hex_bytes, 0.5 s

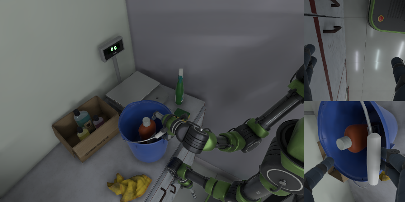R -6 741 515, -41 77 49, 50 64 -59, 71, tips 0 -44 145, 12 43 147, -12 44 147. L 126 1261 412, 0 100 0, 79 0 -62, 126, tips 0 75 145, 12 -74 147, -12 -74 147. Camera 2064, -4 74 67, 100 5 0

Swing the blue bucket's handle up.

8013C68DF800800800730800800800800800800800800800800800800800800800000800800800800800800800800800
